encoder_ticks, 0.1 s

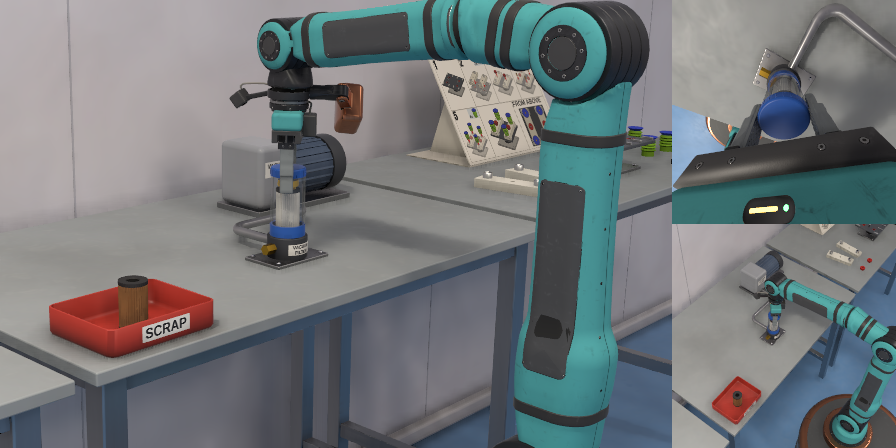R joints -7 -6 105 0 81 137, 590 65 132, 0 0 -100, 77 -64 0, 57. Camera -866 1120 530, 76 -60 -25, -62 -79 2
1968,1979,3241,2047,2969,3607,57

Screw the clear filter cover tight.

1968,1979,3241,2047,2970,3618,79
